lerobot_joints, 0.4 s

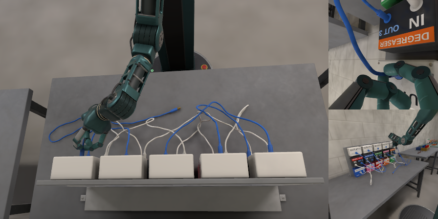R joints 14 35 72 -49 -93 -23, 626 -293 1049, 61 -60 -51, 79 47 39, 16, tips 0 29 106, 9 5 147, -9 5 147. Torso joints 775. Base. Camera 769 67 1799, -33 -10 -94, 1 99 -11
{"j1.pos": 14.3, "j2.pos": 34.7, "j3.pos": 72.2, "j4.pos": -48.9, "j5.pos": -92.7, "j6.pos": -22.7, "grip.pos": 11, "thumb_x.pos": 0.0, "thumb_y.pos": 29.4, "thumb_z.pos": 105.9, "index_x.pos": 8.6, "index_y.pos": 4.9, "index_z.pos": 147.1, "middle_x.pos": -8.5, "middle_y.pos": 4.9, "middle_z.pos": 146.7, "t1.pos": 774.9, "forward.pos": 0.0, "left.pos": 0.0, "turn_left.pos": 0.0}

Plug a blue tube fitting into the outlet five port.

{"j1.pos": 14.5, "j2.pos": 32.5, "j3.pos": 76.9, "j4.pos": -48.6, "j5.pos": -92.9, "j6.pos": -24.4, "grip.pos": 15, "thumb_x.pos": 0.0, "thumb_y.pos": 29.3, "thumb_z.pos": 106.0, "index_x.pos": -13.0, "index_y.pos": -7.8, "index_z.pos": 131.2, "middle_x.pos": 13.1, "middle_y.pos": -7.9, "middle_z.pos": 130.9, "t1.pos": 775.0, "forward.pos": 0.7, "left.pos": 0.0, "turn_left.pos": 0.1}
